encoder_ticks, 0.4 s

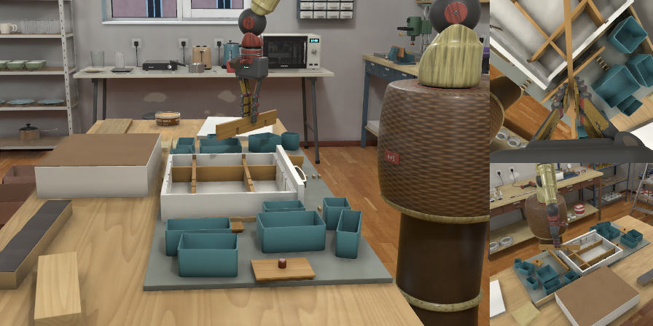R joints 40 21 36 90 -1 32 109, 459 -359 186, 1 -1 -100, 52 -86 2, 9. Torso joints 364. Base. Camera 1141 1201 509, -38 -89 -27, -92 39 0
2502,2288,2457,3072,2040,2411,3294,9,364,0,0,2048

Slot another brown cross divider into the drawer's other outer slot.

2448,2269,2449,3081,2050,2430,3130,0,364,0,0,2048
